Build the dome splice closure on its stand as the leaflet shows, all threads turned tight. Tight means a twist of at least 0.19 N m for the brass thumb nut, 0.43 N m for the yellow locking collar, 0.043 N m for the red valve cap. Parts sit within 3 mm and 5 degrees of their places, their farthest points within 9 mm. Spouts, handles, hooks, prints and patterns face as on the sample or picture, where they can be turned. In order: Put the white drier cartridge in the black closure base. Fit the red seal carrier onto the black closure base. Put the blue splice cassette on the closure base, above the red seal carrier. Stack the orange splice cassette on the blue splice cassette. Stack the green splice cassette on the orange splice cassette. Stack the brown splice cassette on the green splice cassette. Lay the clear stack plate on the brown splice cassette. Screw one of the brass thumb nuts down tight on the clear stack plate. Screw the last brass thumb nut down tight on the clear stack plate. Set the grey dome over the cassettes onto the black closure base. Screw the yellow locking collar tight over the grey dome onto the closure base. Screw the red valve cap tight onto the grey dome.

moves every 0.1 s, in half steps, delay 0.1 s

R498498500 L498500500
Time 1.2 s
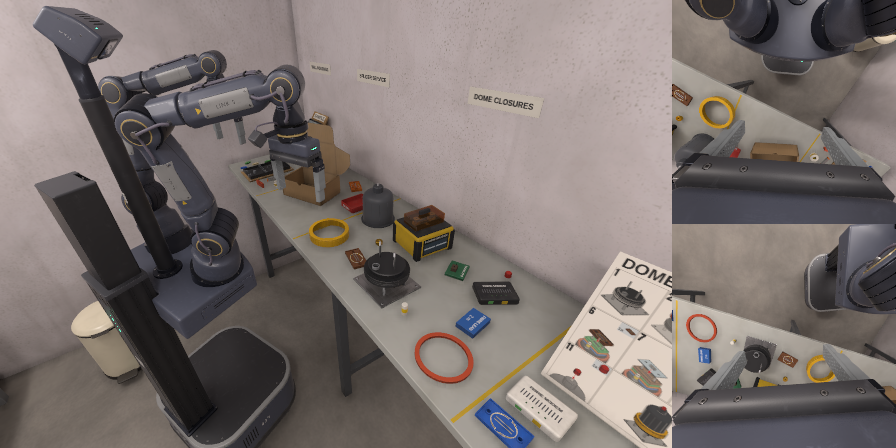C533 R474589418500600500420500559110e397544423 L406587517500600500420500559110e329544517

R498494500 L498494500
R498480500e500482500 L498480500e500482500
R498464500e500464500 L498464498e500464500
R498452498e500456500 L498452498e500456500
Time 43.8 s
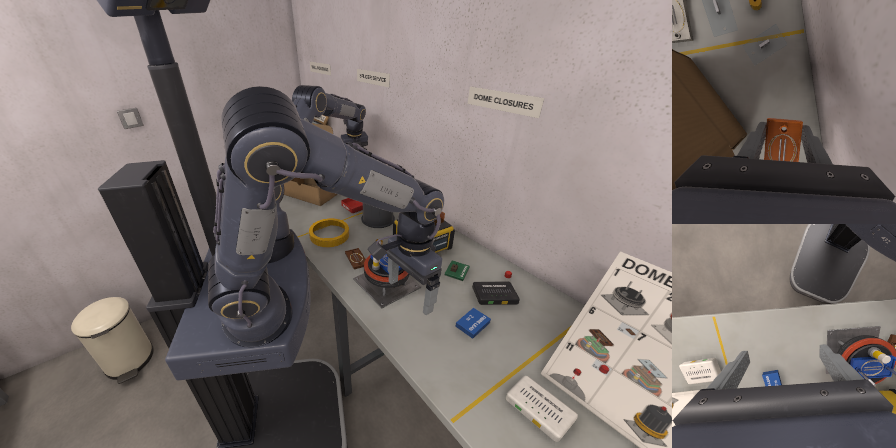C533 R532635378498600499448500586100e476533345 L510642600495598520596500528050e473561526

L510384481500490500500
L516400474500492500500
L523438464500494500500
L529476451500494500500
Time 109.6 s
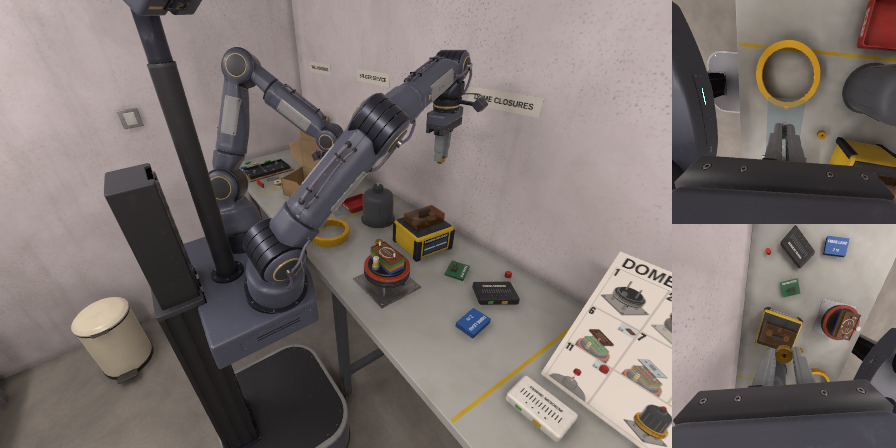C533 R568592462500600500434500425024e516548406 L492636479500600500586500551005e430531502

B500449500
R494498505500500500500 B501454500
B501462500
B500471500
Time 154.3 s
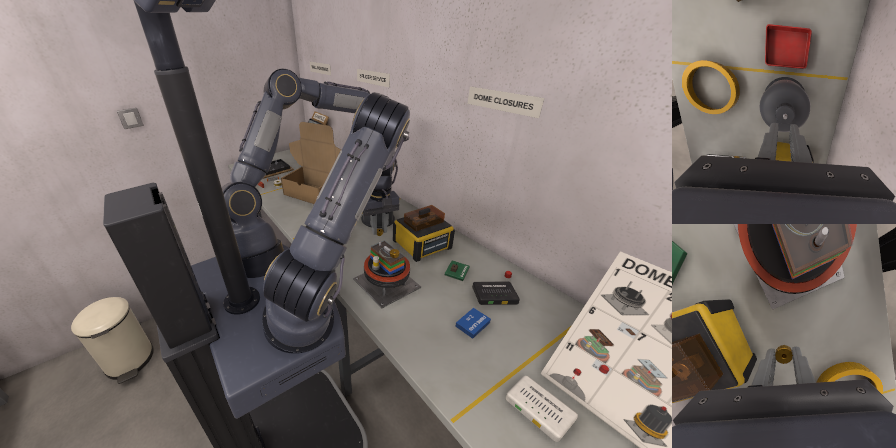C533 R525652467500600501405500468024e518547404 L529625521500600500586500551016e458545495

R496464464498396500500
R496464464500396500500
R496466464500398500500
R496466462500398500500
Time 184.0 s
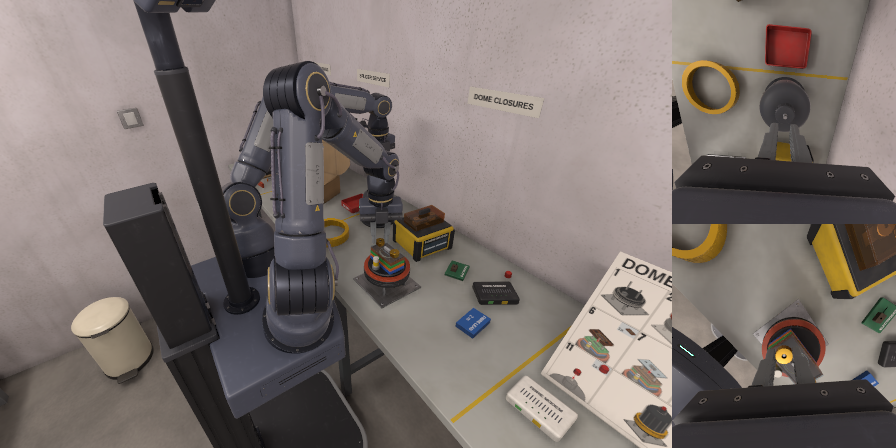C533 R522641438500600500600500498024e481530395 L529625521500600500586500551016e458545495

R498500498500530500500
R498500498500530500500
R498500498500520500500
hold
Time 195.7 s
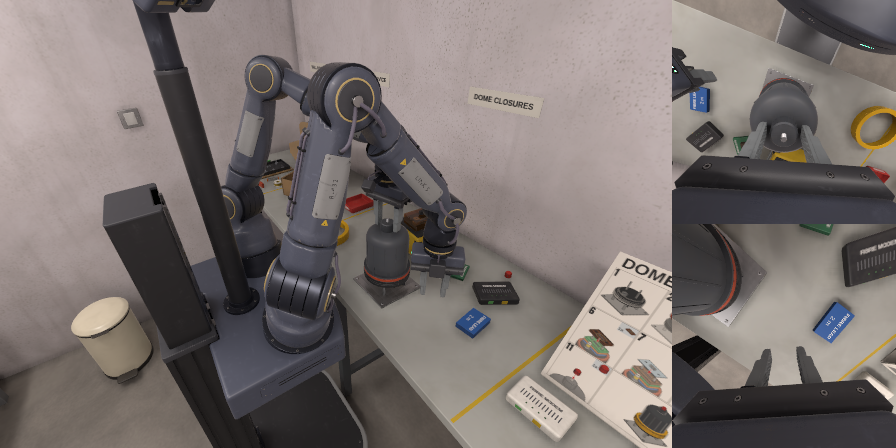C533 R549648393500600500597500476035e500529379 L526624431500600500428500570048e459532454

R498498500500500500540 L498468500500500498540
R493486509504492500540 L492454505498498500540
R488468521508484497540 L485448515498496502540
R478444540514472497540 L468462543496484502529
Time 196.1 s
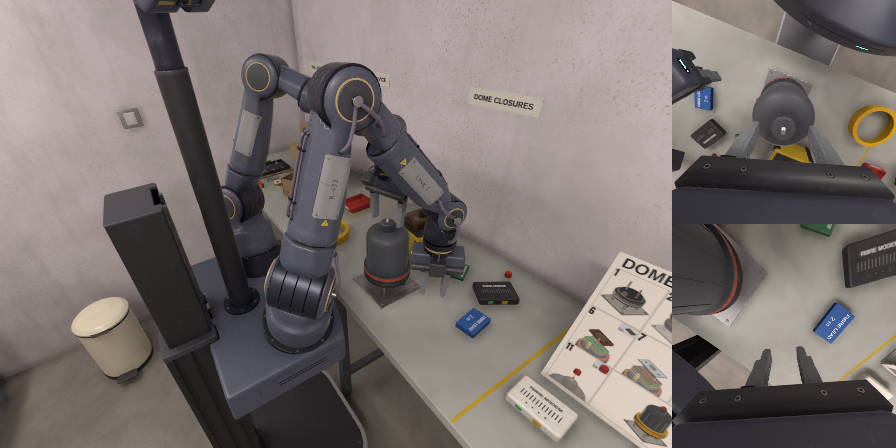C533 R549647394500600501598501478035e500529378 L526618432500600499428500569077e456531455

R466424560520460498540 L449484573492470505500
R455414575522454500540 L434508589487458509500
R448410583524452502540 L427526596483446510500
R443424592522454504528 L427540592481440508500
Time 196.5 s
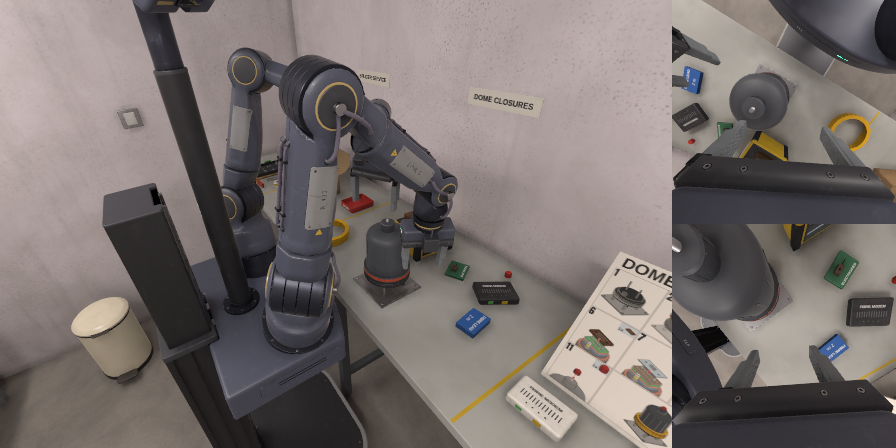C533 R541630408498599517599500510085e491526358 L514615448496600491413501549106e443528466

R435440599523456506500 L426546586479436508500
R428464608521458508500 L426552584477432506500
R430490607519462508500 L429554579476432502500
R432514607517464510500 L431558579476432498500
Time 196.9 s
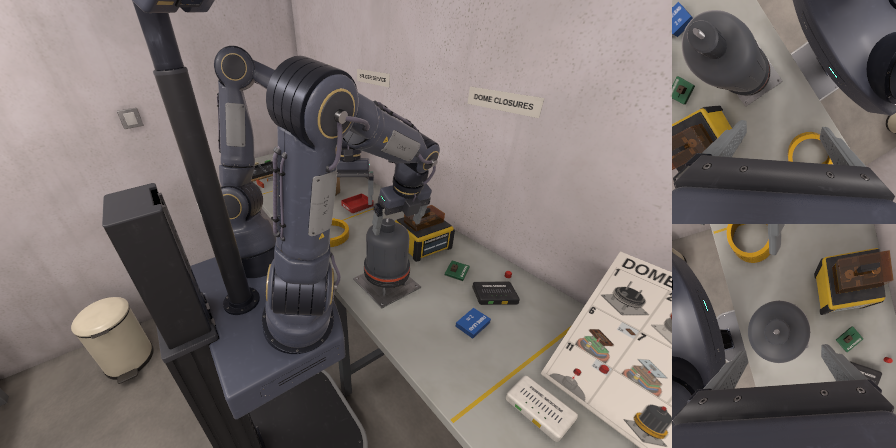C533 R529619427488595529592500539106e491526359 L501624465499597475400500507106e434528473

R432534607517464510500 L431560579475430494500
R438550605515466511500 L435562579479432492500
R443562600515470511500 L436564581481436490500
R449570591513474511500 L440564580483442490500
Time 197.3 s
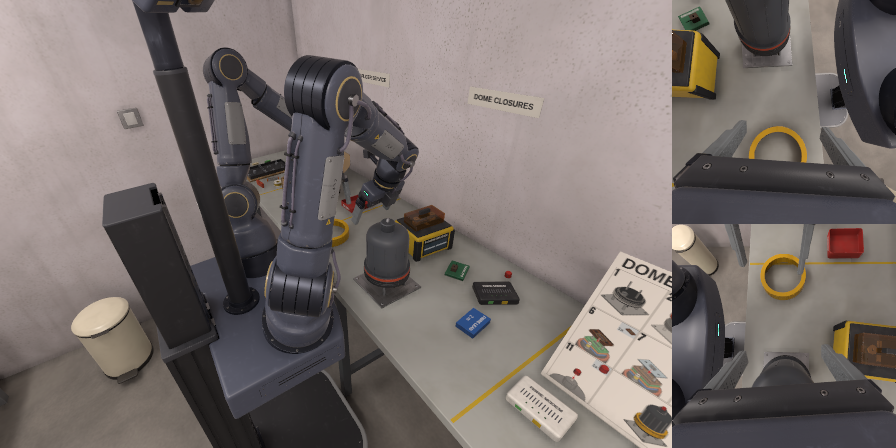C533 R515625451473590534578500562106e495527378 L486637482519590462410500456106e426529479

R450574589511474509500 L440566580487446489500
R452578587509478509500 L441570574489454491500
R452582585507480509500e528566604 L444572568493464491500
R457584579507486507500e522570598 L461562548497478494500
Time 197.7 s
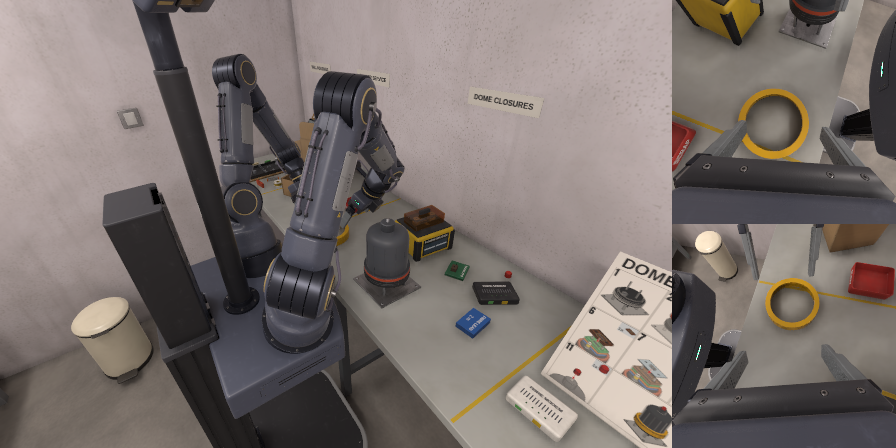C533 R503641471459585534564500577106e502537400 L473652500542583464435499424106e430534489

R463586570505490506500 L480548522
R474574547 L494530503
R490556521502500500500
R497534506
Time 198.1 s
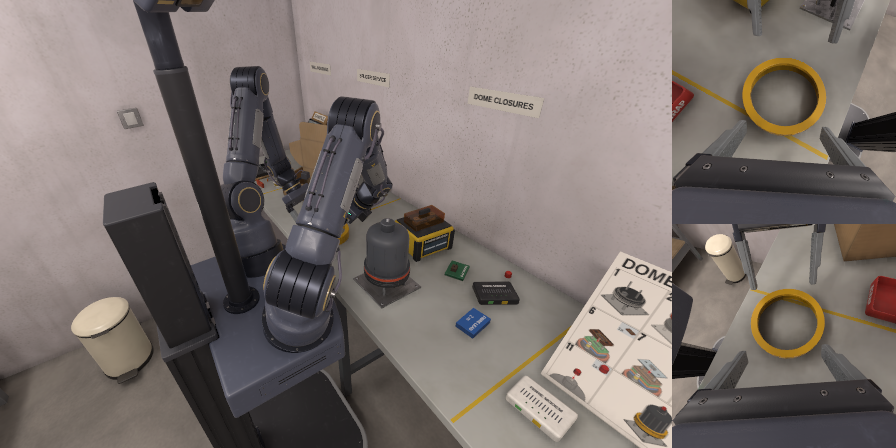C533 R495658487453582532557501582106e506551418 L468664507547582467443500418106e435542501

R502514500
R502502498
hold
hold
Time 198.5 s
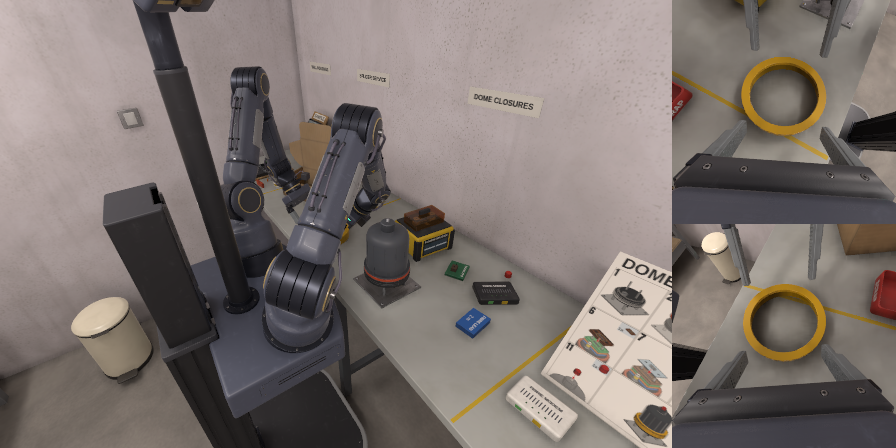C533 R495663488453582533557500582106e507554420 L468664507547582467443500418106e435542501

hold
R500500496
R502500496 L502498496
hold
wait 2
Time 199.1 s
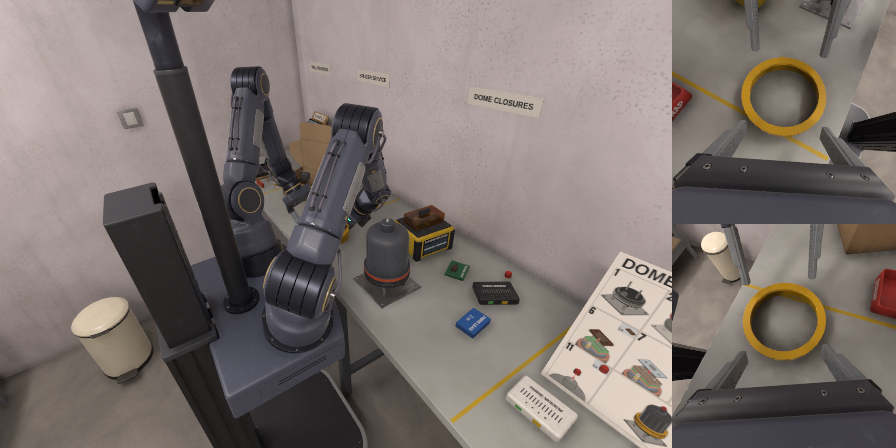C533 R495663488453582533557500582106e507554420 L468664506547582467443500418106e435542500

R500520500 L500516500
R502540502 L500534502
R502542500 L502538502
R500532498500500500480 L500530498500500500480
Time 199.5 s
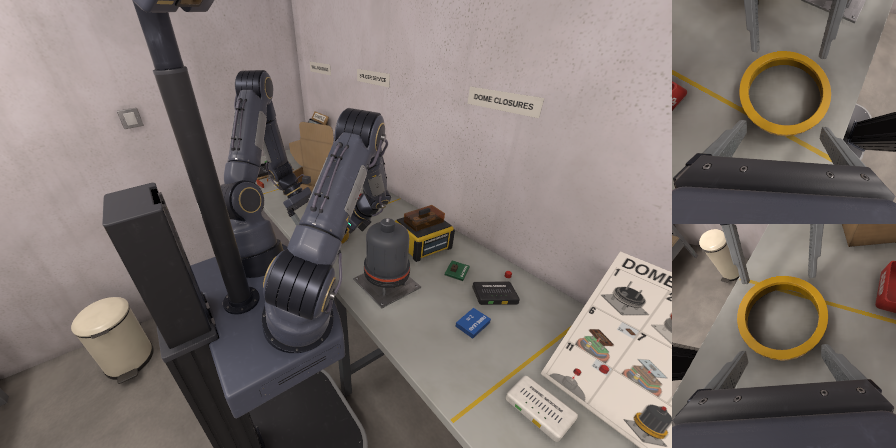C533 R496670488453582533557500582106e510559423 L469670507547582467443500418106e437546505

R498516498 L502514496
R494504501 L504502496
R492498503 L505498493
R492498503 L507498491
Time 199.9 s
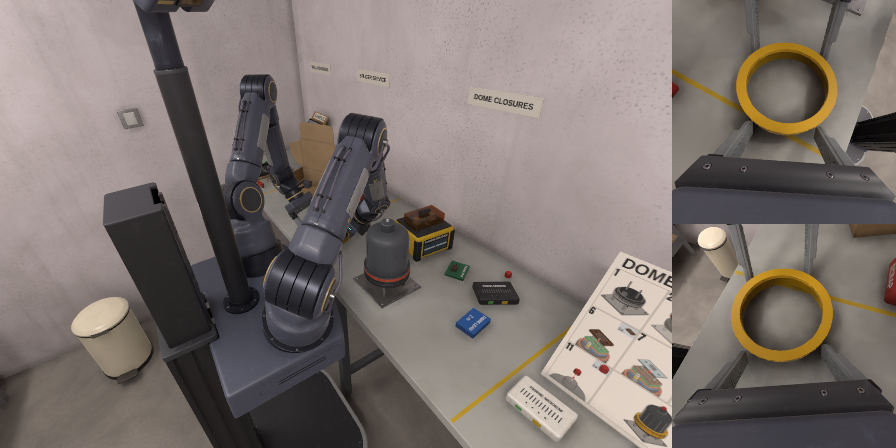C533 R495672489453582533558500582101e510560424 L469672507547582467443500418086e438548507

R488496503 L511498489
R482496506 L513496487
hold
hold
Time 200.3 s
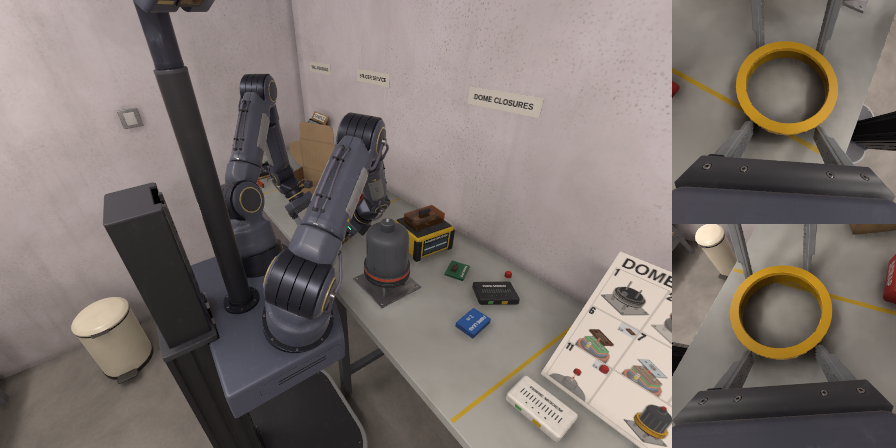C533 R496672488455583532558500582089e509560424 L469672507546583468443500418087e438547506

R482496506502498504507
L513498487
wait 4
R482480504 L513480485
R486460501 L516460480
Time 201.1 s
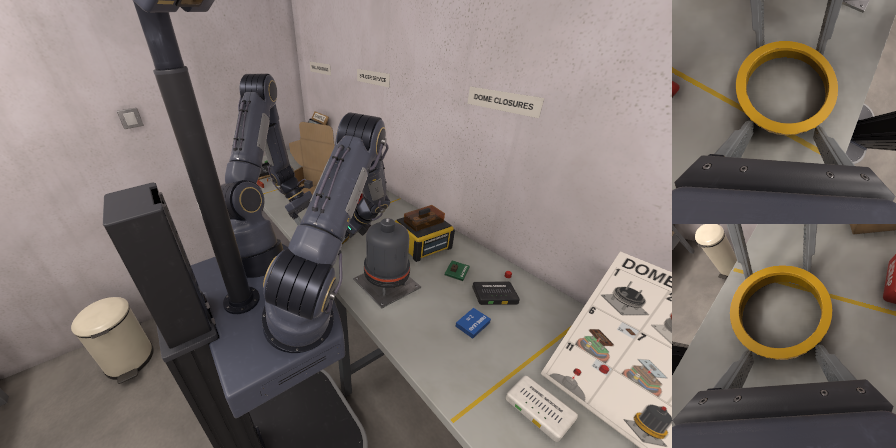C533 R496672488455583532558500582089e509560424 L469672507546583468443500418087e438547506

R495438486502502504500 L527440467498504496500
R505422469502504504500 L540422454498506496500
R516408456502506504500 L551410443497508494500
R521406450503506506500 L556408434495510494500
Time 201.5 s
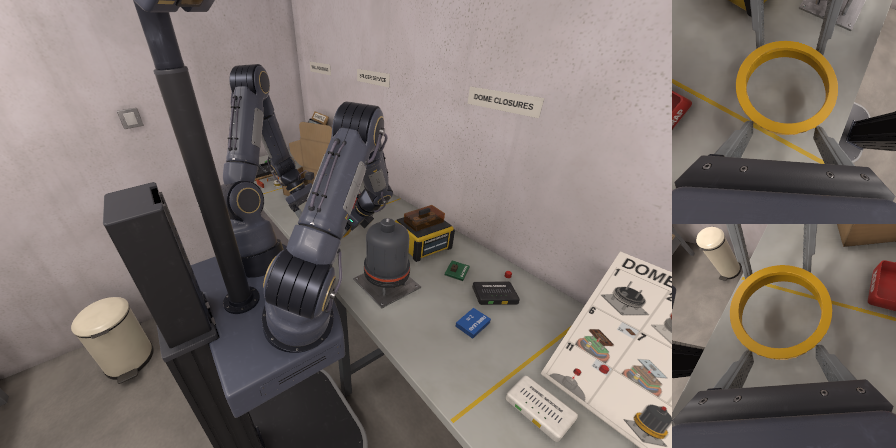C533 R499661484456583533559499580089e508551417 L472660504545583468441500419087e434538496

R523410448501508506500 L558410432496510496500
R525410443501508506500 L559408430496512496500
R524410441502510504500 L559410430496512496500
R524414441502510504500 L559412428498512496500
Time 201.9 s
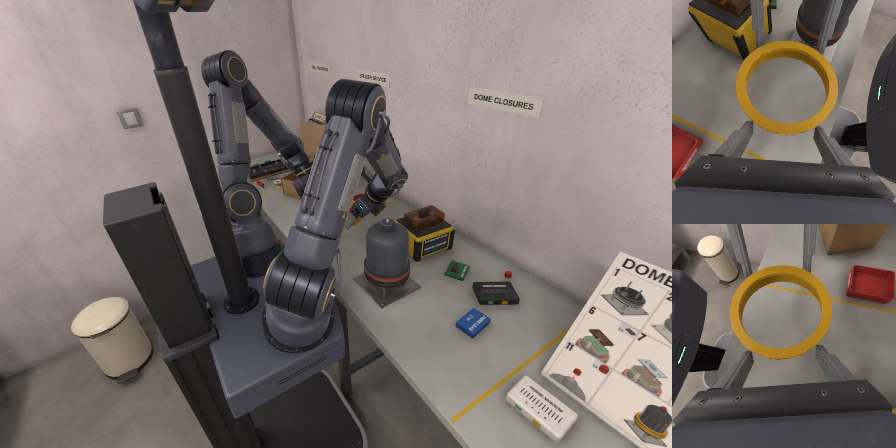C533 R507641472458583536565499576089e506538400 L482641493543583464436500423087e422530481

R526414439502510504500 L561414424498514496500
R526418435503512506500 L561416422496514496500
R527422431503512506500 L560422418496514496500
R527428427502510504500 L562426412496514496500
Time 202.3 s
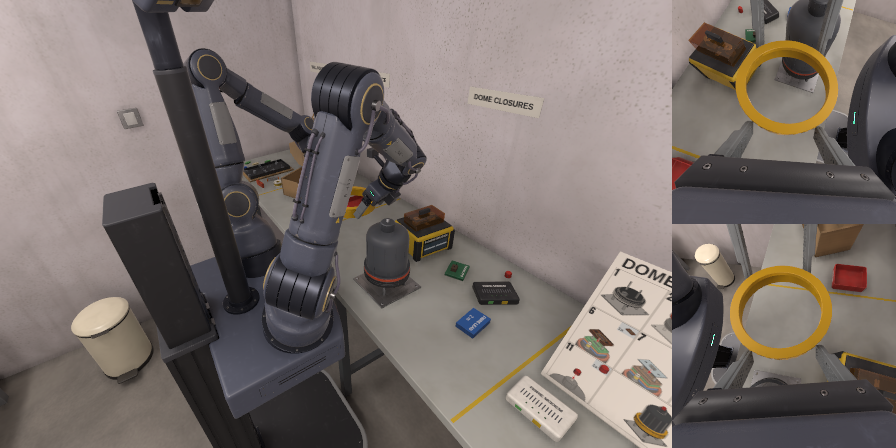C533 R516624457461583540571499570089e502530380 L493624480539583461429500429087e413529476

R529438423502510504500 L561436406496512496500
R532446418502508504500 L562444399496512496500
R536458414502508504500 L564456395495510494500
R534472416502508504500 L562470395495510494500
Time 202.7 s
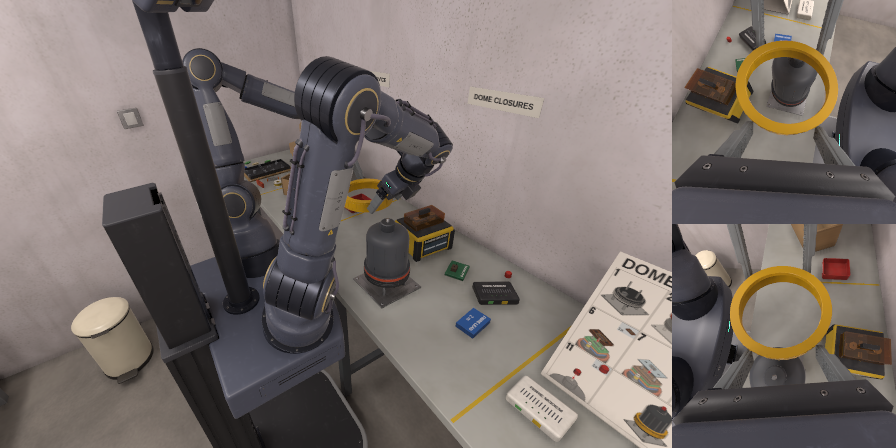C533 R526610438465583543577499564089e498527361 L505610463535583457424500436087e414528475

R531490425502506504500 L557486402496508496500
R522506442 L546502417496506496500
R507520469 L531516443
R493526493502500502500 L515524466
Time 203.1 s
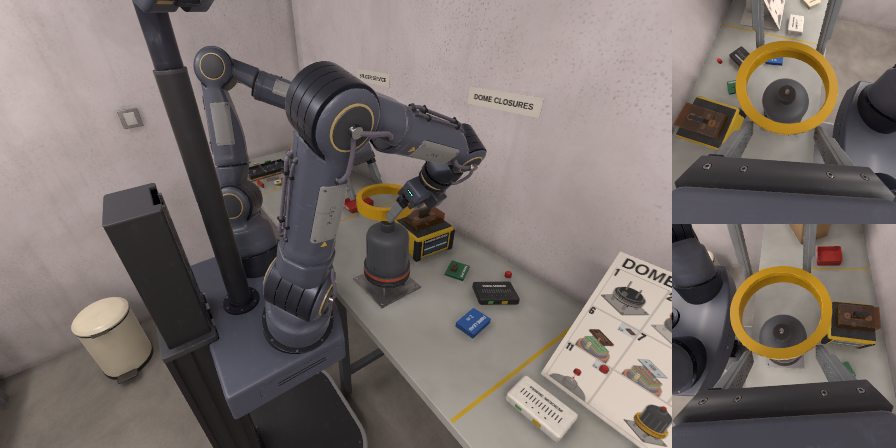C533 R535608420466583545580500560089e497527351 L515608446534583455421499439087e424527474

R485518508 L506516481
hold
hold
hold
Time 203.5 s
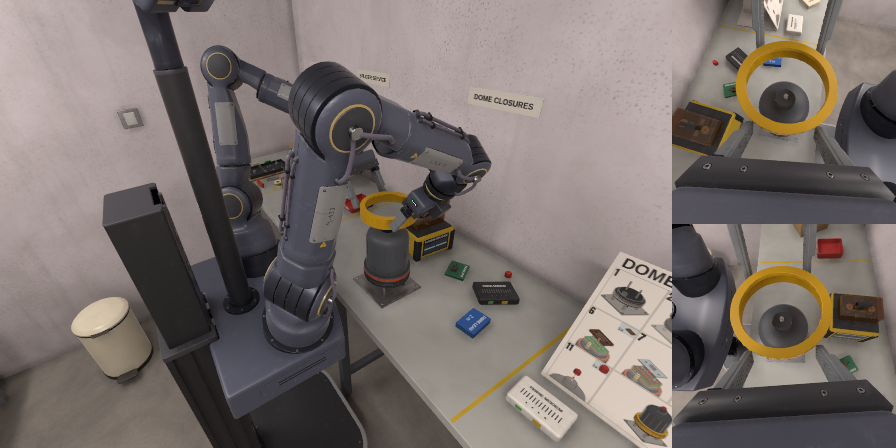C533 R536611418467583545580500560089e498528352 L516611444534583455420500440087e427527474

R485522514 L505518485
R483546514e513500535 L505540487
R483566514 L505564487
R483582514 L505580485
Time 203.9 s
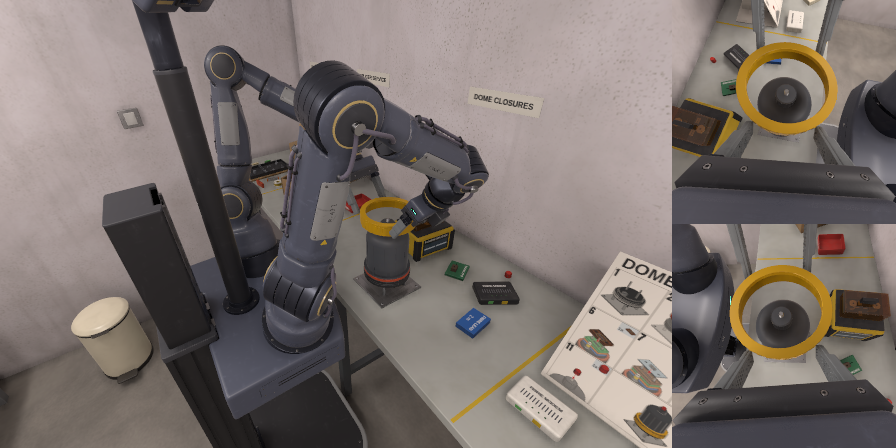C533 R536618418467583545580499560089e499528355 L517618444534583455420500440087e429528474

R485588514 L505584485
R483588512 L504586483
R483586512 L504586483e576526519
R483582514 L505582485
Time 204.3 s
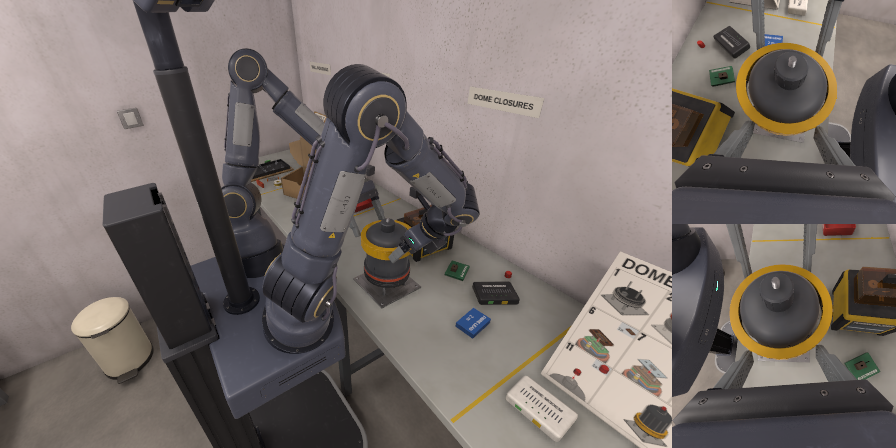C533 R536637418467583545580500560089e507530366 L516637444534582455420500439087e442530477

R483568514 L505568485
R483548512 L505546485
R481524512 L502522484
R483506512
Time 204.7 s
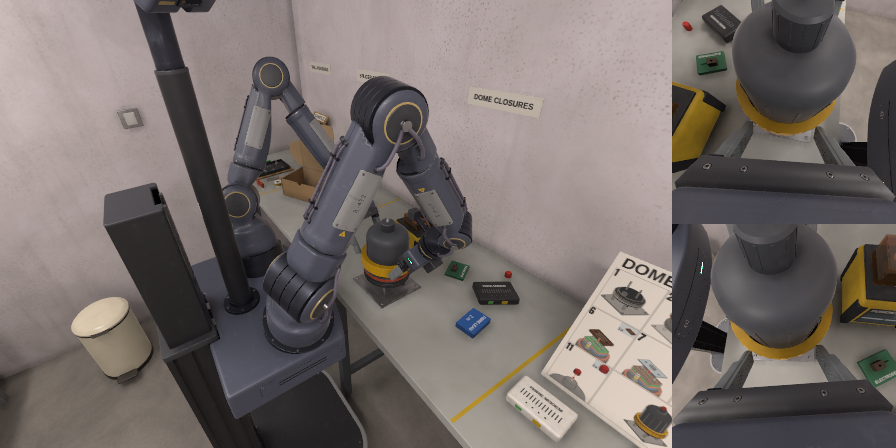C533 R536650418467583545580500560089e517535373 L516650444534582455420500439087e453536482

L505498485
L507498485
R485500514 L507500485
R485508514 L507508485
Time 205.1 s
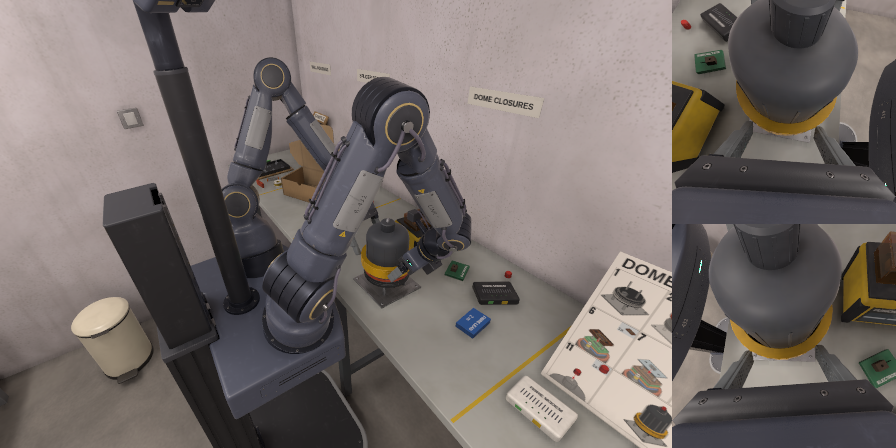C533 R536651418467583545580499560089e517536374 L516650444534583455421500439087e454537483

R483516514 L505518485
R483518514 L507520487
R485518514 L507518485
R485516514 L507514485
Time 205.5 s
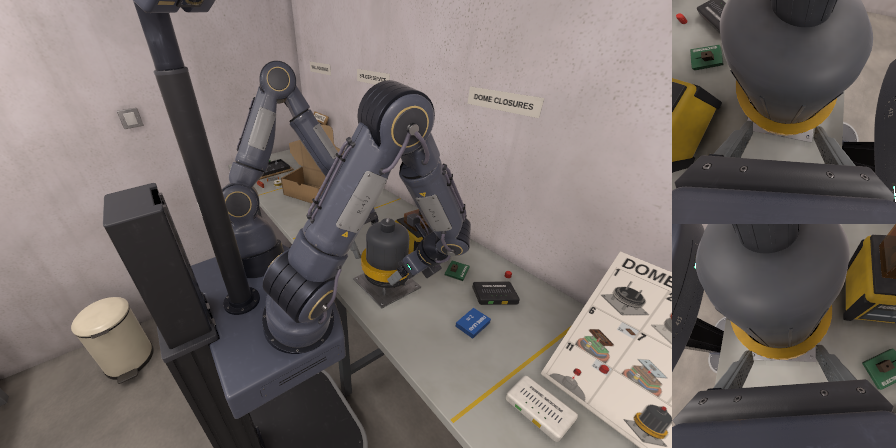C533 R536654418467583545580499560089e519537375 L516655444534583455420500439087e457539485

R483512514 L507510485
hold
L507502485
hold
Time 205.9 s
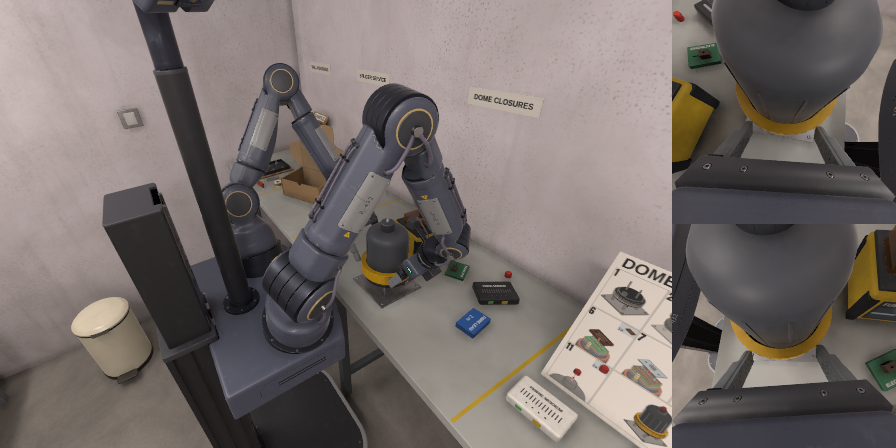C533 R536656418467583545580499560090e521538376 L516656444534582455420500440088e459541487

hold
R479504510502514504500 L513502489498514498500
R473504507502530504500 L520502494498530498500
R466504505502546504500 L528502495498546498500
R460502506502558502500 L532502495498558498500
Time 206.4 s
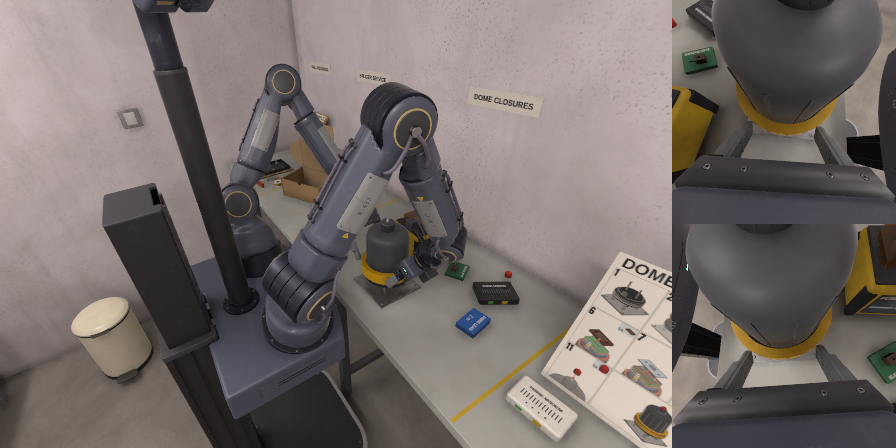C533 R535656417472583549586499551090e520537374 L518656445529582451414500448088e461542486

R461502508502558502500 L531502491498560498500
R463502512504556502500 L529504487498556498500
R467500515504550504500 L525504486496550498500
R474500517502538504516 L516504482496540498518
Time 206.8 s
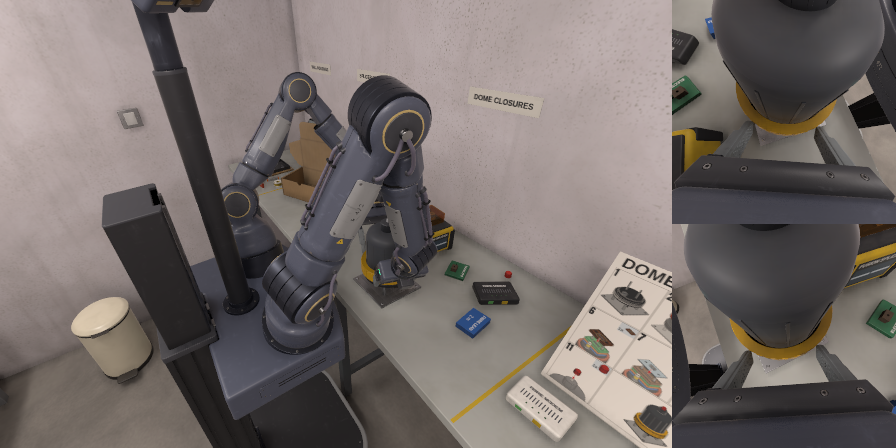C533 R528657415495583556599498511091e515534363 L524656447506583444401499489088e471547484

R483498510502524504500 L511500487496526498500
R492496499 L504496496
R497484492 L502484502500508498500
R499466486 L502464504502514498500
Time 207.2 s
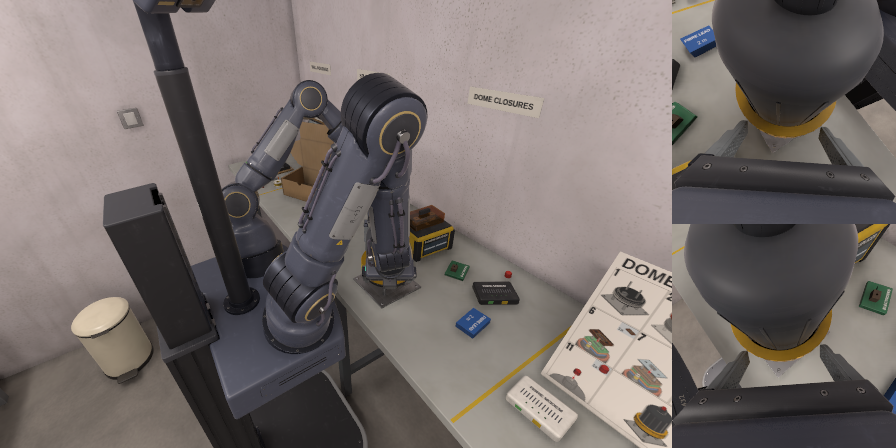C533 R525656415506582556600499492106e513533361 L527656447494582443400499509106e477551483

R506460479498500500500 L507458493502526498500
R517466468494500501500 L515466490504538498500
R522472462492500501500 L521476490504542500500
R524472457492500501500 L523478490504544500500
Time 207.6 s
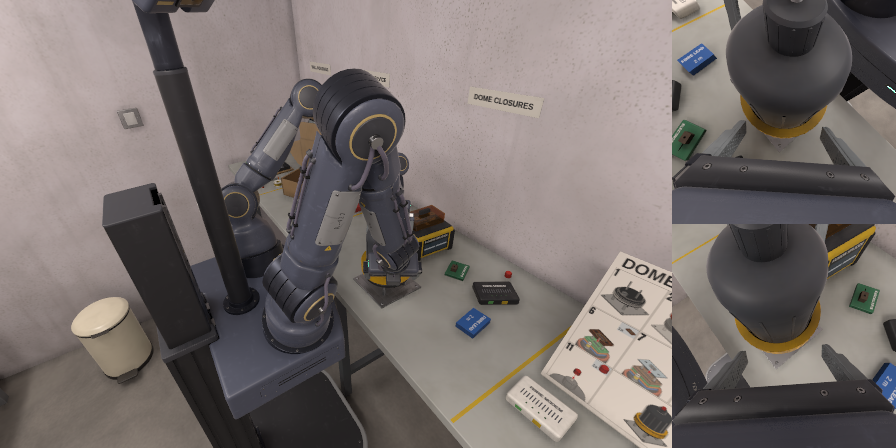C533 R527649411505583555600499492107e503530351 L530649446485583446404501528106e477551480

R527468449490500501500 L525482484506552497500
R532466437486500501500 L530488475506564495500
R539464424484500502500 L533496471505572493500
R548458413480500502500 L531516469505574493500
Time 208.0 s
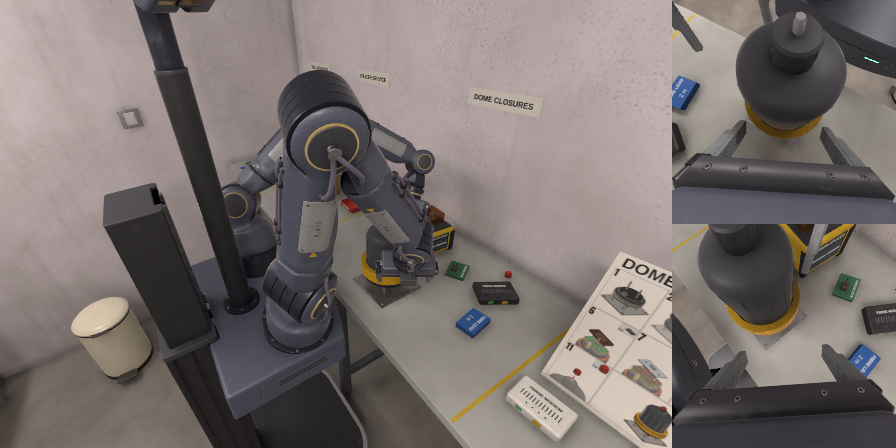C533 R534642399504587549600500492107e493529341 L536645442467585459423500563106e487557473

R555452402478500502500 L525536469505572493500
R555450402478500502500 L514546481503552494500
R549450409480500502500 L503546492502526496480
R539456428486500501500 L496532498
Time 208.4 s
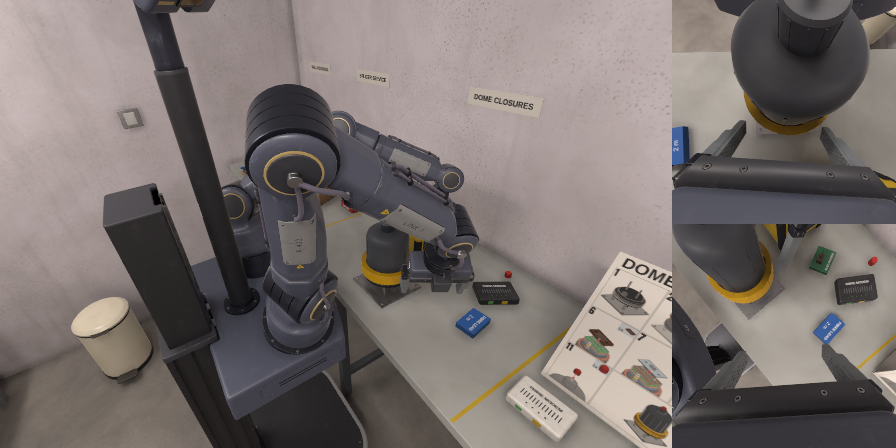C533 R545632379503593536600500491107e485530333 L542651436456588482463500593106e497568462

R526470453 L492510499500502500500
R512484477 L488500499
R501494494 L487498495
L487498487500512500493
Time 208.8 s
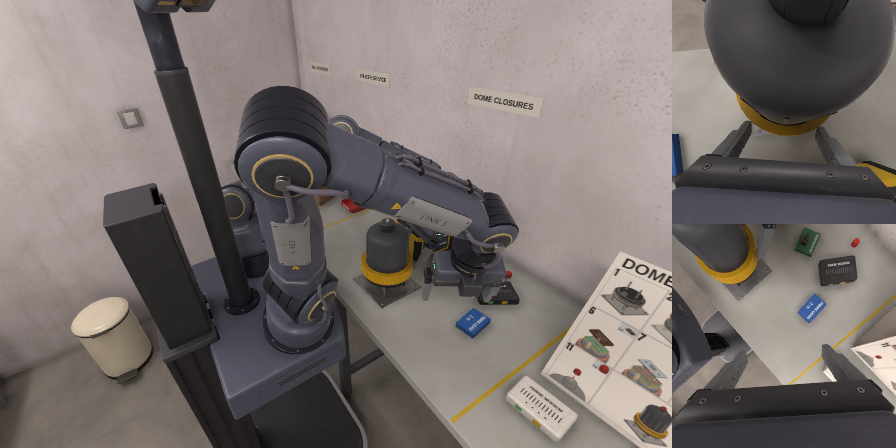C533 R552626367502595530600501491107e484531332 L542656436456589485467500594091e498569461

R496498500 L488498479500530502500
L487498467498550504500
L484498459498568504500
L480498456500578504500
